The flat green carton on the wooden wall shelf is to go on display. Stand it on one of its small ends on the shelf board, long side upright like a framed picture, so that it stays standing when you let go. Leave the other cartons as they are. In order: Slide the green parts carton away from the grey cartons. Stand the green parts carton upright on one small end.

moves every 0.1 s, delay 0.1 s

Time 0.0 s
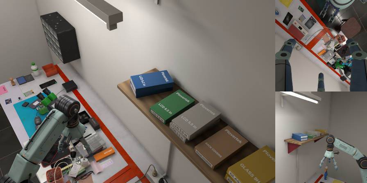C542 R437732423500600500422500563142t500418647i571541647m429541647e394714362

hold
R500498500
R500492500e500492500
R500484500e499483499
R500478500e500478500
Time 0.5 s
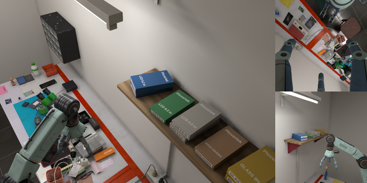C542 R437728423500600500422500563142t500418647i571541647m429541647e394711362

R500474501e501479502
R500472500e501478502
R501475500e500477500
R501477500500500500500e500475499
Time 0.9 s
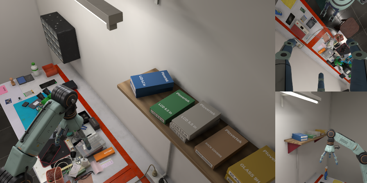C542 R437718423501600500422500563142t500418647i571541647m429541647e394704363

R500478501e499475498
R500479501e498475497
R500480500e498474497
R500483500e497473495
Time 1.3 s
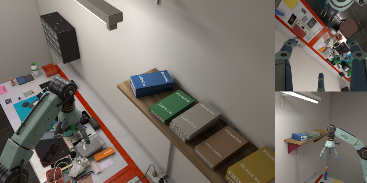C542 R437708423501600500422500563142t500418647i571541647m429541647e394693362

R500491501e495475493
R500498500
hold
R499501498
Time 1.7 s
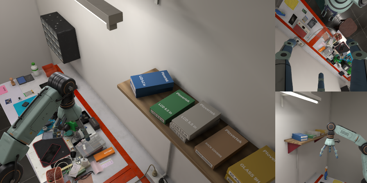C542 R437705424500600500422500563142t500418647i571541647m429541647e392683360

R498497498500500500500
hold
R502500503500501500500t500507500i494497500m506497500
R503498502502504499500t500505501i497499501m503499501
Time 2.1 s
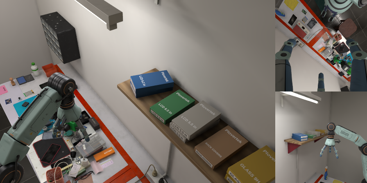C542 R437705423500600500423500563142t500418647i571541647m429541647e393684360

R504495502503507497500t500505502i493496503m507496503
R510491505506513494500t500503499i497498499m503498499
R516489509508520492500t500502499i498499499m502499499
R522486509512527491500i500500498m500500498
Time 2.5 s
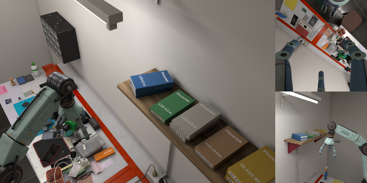C542 R440702425507600506434500575131t500426648i563537648m437537648e393683360

R527483508516532491500t500502500i499499499m501499499
R533479505519536492500t500502501i496498501m504498501
R539477503523539493500t500501500i501500500m499500500
R543476500526540495500t500503500i496497501m504497501
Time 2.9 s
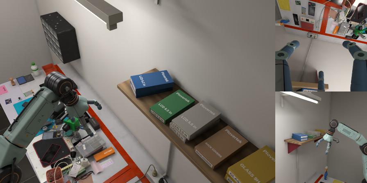C542 R454694429526594522477484596128t500427647i562536647m438536647e392683359

R546475495529541498500t500500499i501501499m499501499
R547474491531540500500t500502501i496498501m504498501
R548475489533538503500t500499500i501501500m499501500
R549476488534536505500i501500500m499500500
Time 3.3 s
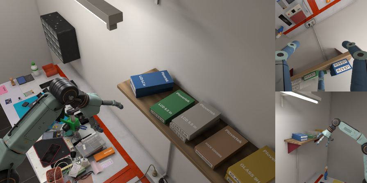C542 R478682426548578541539440570124t500429647i560535648m440535648e392683356

R548478487534534507500i502501499m498501499
R546479485535532509500
R543480485536530511500
R540482486535527512500
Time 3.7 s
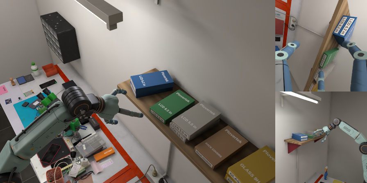C542 R496673421560563549566427514127t500428647i562536647m438536647e395683356

R537484487533524512500
R532487489528519510500
R527490492523514508500
R520493495517509504500
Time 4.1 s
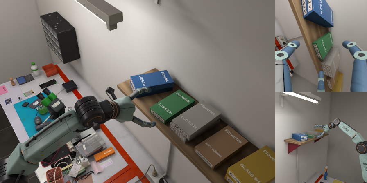C542 R512666416567550555574446459128t500428647i562536647m438536647e402685356

R515495497511506501500
R509497499506503500500
R506498500503501499500
R504499501
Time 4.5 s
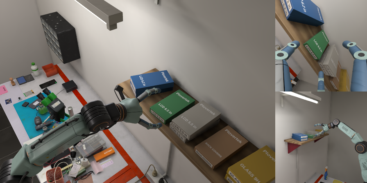C542 R518664415570543557571455446128t500428647i562536647m438536647e405685356

R502500501501500499500
hold
hold
hold
